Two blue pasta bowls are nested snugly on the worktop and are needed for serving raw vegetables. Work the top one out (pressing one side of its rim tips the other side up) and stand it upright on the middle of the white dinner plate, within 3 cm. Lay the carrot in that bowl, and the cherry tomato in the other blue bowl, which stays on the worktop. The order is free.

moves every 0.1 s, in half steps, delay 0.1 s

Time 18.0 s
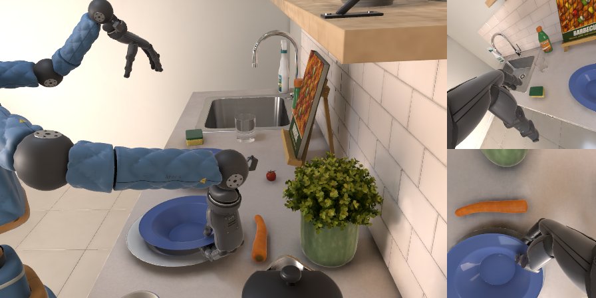C524 R490631423447562559541579454003t515534622i524553624m506553624r487554620e430563384 L433566566500600500425500433096t517513622i529394623m506393625r482393621e353563567

R520488472t501495501i501510500m500510500r499507500
R520480472t501498502i501510500m500510500r499506500
R517460476t501501502i500504501m500504501
R514440481m500500501
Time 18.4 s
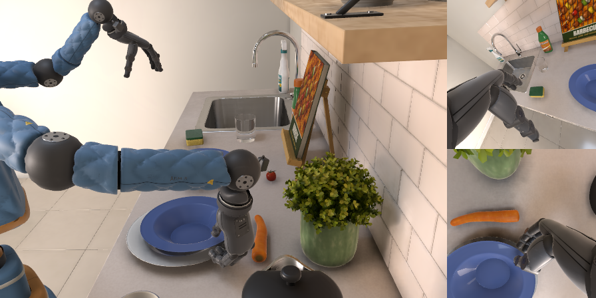C524 R495628417448562559541579454018t516529623i525563624m506564624r486561620e432565388 L433565566500600500425500433096t517513622i529394623m506393625r482393621e353563567

R505428489i500498500
R499430498
R496454499i500499500
hold
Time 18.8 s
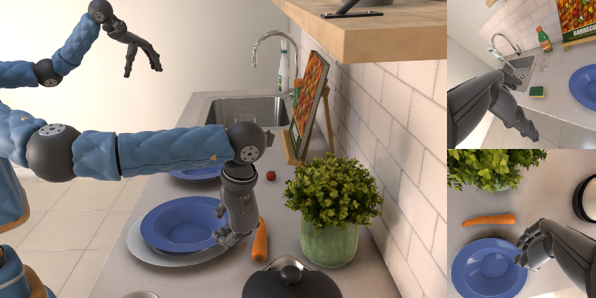C524 R497613415448562559541578454015t516531624i525562624m506562625r486562621e433561388 L433565566500600500425500433096t517513622i529394623m506393625r482393621e353563568

hold
hold
hold
hold
Re507498506
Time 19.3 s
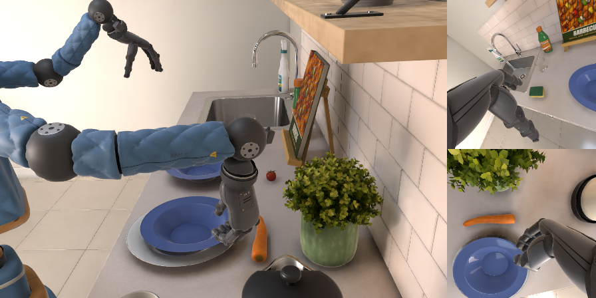C524 R497613415448562559541579454015t516531624i525562625m506562625r486562621e433561388 L433566566500600500425500433096t517513622i529394623m506393625r482393621e353563567

R497496503
hold
hold
hold
R501474504t500495500i501505500m500505500r499506500
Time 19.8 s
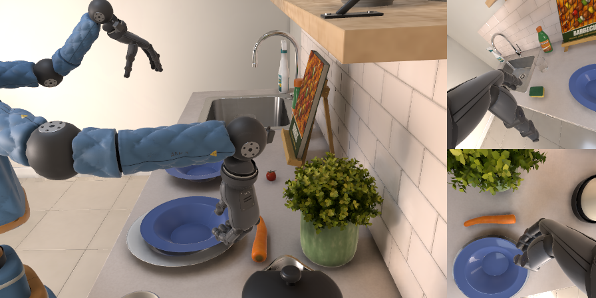C524 R498613415448562559541579454015t516531624i525562625m506562625r486562621e433560388 L433566566500600500425500433096t517513622i529394623m506393625r482393621e353563568

R506454510496498499500t500489500i501511500m500511500r499511500
R512456518490490491500t500485500i501516500m500515500r499514500
R514468523483482485500t500483500i502517500m500516500r499516501
R516478523483480481500t500487500i501513500m500512500r499513500
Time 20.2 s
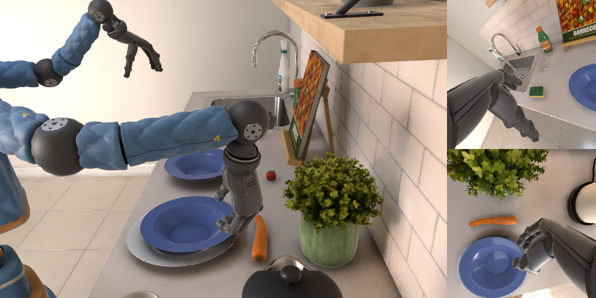C524 R500606417448565555545576453034t516522624i526572625m506572625r485572621e435559391 L433565566500600500425500433096t517513622i529394623m506393625r482393621e353563568

R518486526483480479500
R520492526483480479500m500503500
R520498526483480479500r500501500
R518502526485480479500
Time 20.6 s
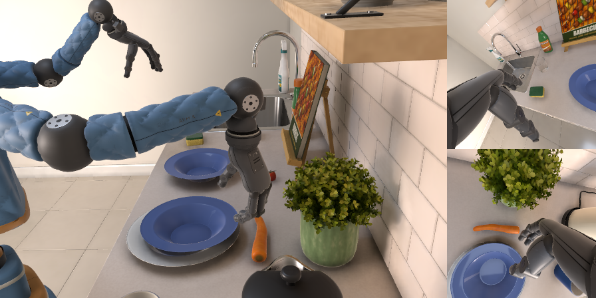C524 R505604423453581535565559452059t516509624i527585625m506584625r484585621e437559394 L433566566500600500425500433096t517513622i529394623m506393625r482393621e353563567

R516506525486478477500
R516510525486478475500
R514512523488480476500
R513514520488480476500
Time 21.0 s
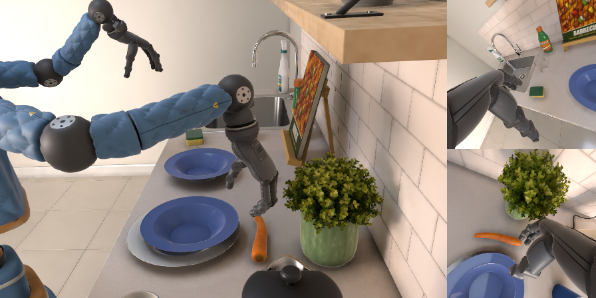C524 R510607427462590520580543458060t516509624i527585625m506584625r484585621e437560393 L433566566500600500425500433096t517513622i529394623m506393625r482393621e353563567

R513516520488480476500
R512518518491480474500
R510520515493480473500
R506522514493480475500
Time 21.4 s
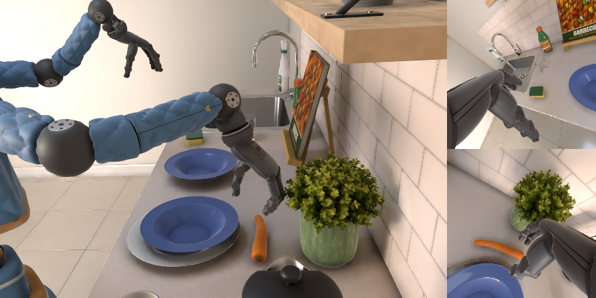C524 R514611431478597507592523469060t516509624i527585625m506584625r484585621e435561391 L433566566500600500425500433096t517513622i529394623m506393625r482393621e353563567

R504522514494482476500
R504520509496484478500
R500520506497486482500
R501524504499492489500
